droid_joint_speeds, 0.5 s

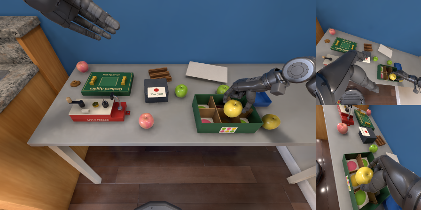R joints 62 66 -54 99 93 -67 -17, 478 -302 140, -9 3 -100, 71 71 -4, 39, tips 15 9 125, 15 82 125, 6 45 63, -10 42 56, -22 42 51. L joints 91 42 -39 113 85 -95 111, 434 95 450, 3 -81 -59, -89 -28 35, 96, tips 15 12 123, 21 -106 124, 4 -106 125, -13 -107 122, -28 -104 102. Torso joints 283. Base. Head 0 46. Camera 96 -1 571, 66 0 -75, 0 -100 0

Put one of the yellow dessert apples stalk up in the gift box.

[-0.10, -0.01, -0.03, -0.02, -0.04, 0.11, -0.05, 0.75, 0.000, 0.000, 0.000, 0.000, 0.000, 0.000, 0.000, 0.000, 0.000, 0.000, 0.000, 0.000, 0.000, 0.000, 0.000, 0.00, 0.00, 0.00, 0.00, 0.00, 0.00, 0.00, 0.00, 0.000, 0.000, 0.000, 0.000, 0.000, 0.000, 0.000, 0.000, 0.000, 0.000, 0.000, 0.000, 0.000, 0.000, 0.000, 0.000, 0.000, 0.000, 0.000, 0.00, 0.00]
